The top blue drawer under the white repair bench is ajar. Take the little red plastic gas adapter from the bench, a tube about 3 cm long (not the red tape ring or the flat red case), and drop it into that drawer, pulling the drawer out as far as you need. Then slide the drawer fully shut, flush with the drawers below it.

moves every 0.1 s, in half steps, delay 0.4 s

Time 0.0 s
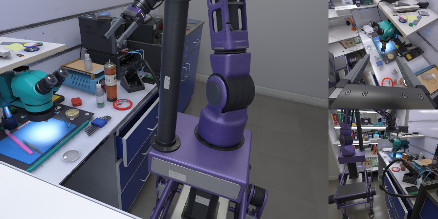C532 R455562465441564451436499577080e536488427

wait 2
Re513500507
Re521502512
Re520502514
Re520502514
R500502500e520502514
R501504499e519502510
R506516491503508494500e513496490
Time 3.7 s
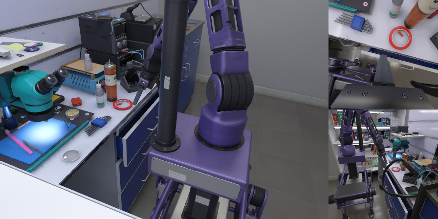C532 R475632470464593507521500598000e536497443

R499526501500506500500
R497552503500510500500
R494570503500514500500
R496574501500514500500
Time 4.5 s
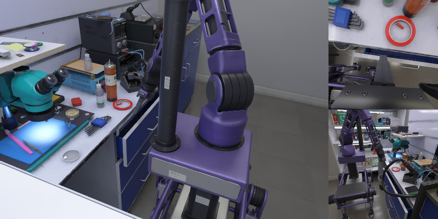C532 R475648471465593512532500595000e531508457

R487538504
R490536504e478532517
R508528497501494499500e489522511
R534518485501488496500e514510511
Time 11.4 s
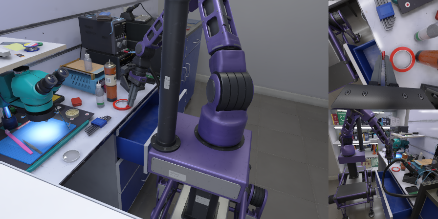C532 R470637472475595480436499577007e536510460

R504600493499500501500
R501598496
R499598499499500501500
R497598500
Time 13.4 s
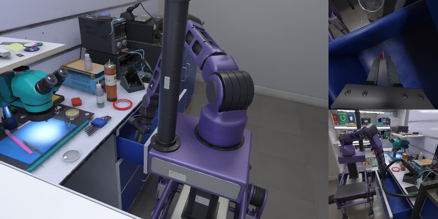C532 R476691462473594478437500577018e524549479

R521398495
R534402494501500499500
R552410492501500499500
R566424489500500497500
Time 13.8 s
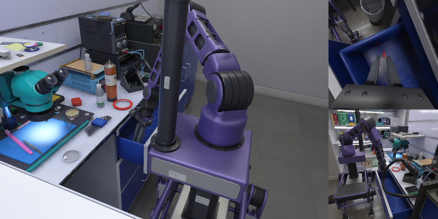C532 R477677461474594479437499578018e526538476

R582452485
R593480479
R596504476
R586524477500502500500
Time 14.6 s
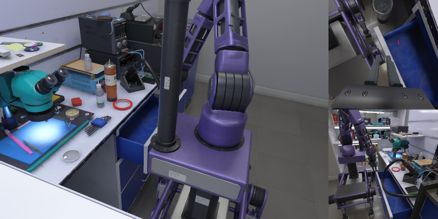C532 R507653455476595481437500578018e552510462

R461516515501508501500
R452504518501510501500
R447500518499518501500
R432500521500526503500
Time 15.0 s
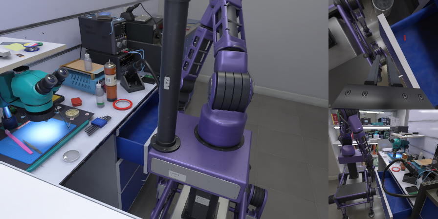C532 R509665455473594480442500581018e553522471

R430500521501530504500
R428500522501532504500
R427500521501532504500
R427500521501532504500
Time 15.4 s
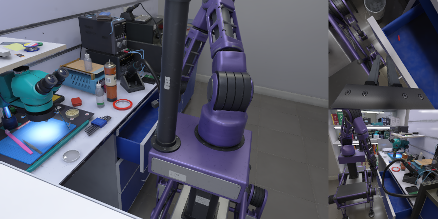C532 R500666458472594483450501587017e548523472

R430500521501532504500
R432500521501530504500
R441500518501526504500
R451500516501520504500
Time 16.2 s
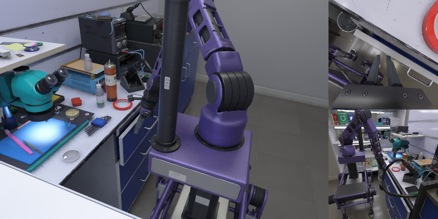C532 R475666465465594497494501600018e530524470

R478500509
R479500507
R480500506
hold
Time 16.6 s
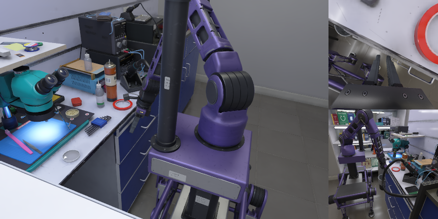C532 R471666467465594499498501600018e526525469

hold
R506494497503494503500
R535488487503490503515
R570472473500488500500
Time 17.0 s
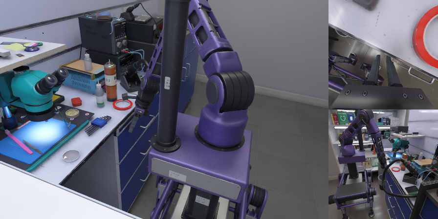C532 R470666467466594499499501600017e524524468

R582456470500488497540
R567440474500488497540
R546432481500490497540
R528444488500494497540
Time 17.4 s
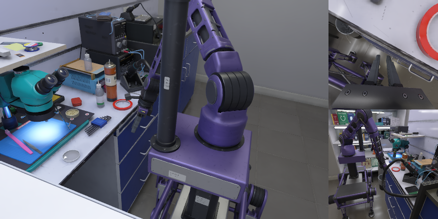C532 R478663464466594498493500600018e531521468

R515464493499496499540
R508484497499498499529
R503494500500500500500
hold
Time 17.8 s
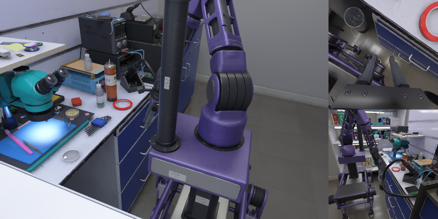C532 R488651460468595496487499599044e540510461

hold
hold
hold
hold
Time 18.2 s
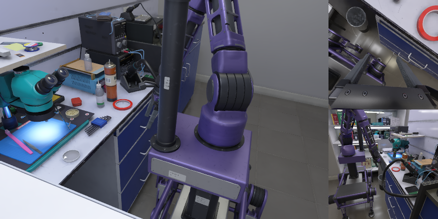C532 R490647460468595496486500599080e543505456

hold
hold
hold
hold
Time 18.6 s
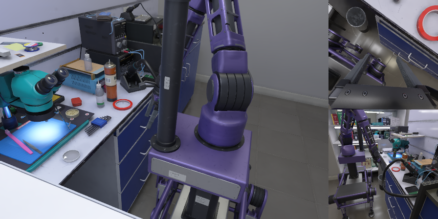C532 R490648459468595496486500599080e543505456

hold
hold
hold
hold
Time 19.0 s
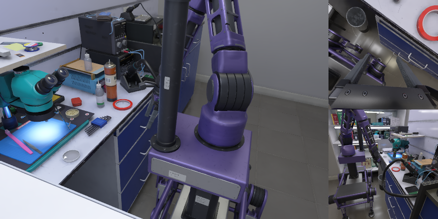C532 R490648459468595496486500599080e543505456

done
